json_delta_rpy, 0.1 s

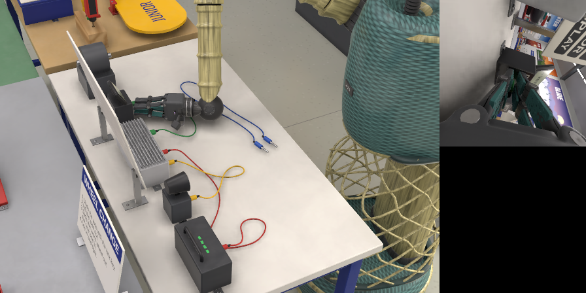R 835 -188 42, 96 -29 -5, 5 1 100, 10. Camera 966 1433 1313, -18 -72 -67, -97 23 2

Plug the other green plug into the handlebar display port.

{"arm": {"position": {"x": -2.4, "y": -0.4, "z": 0.0}, "grip": 0.00}}
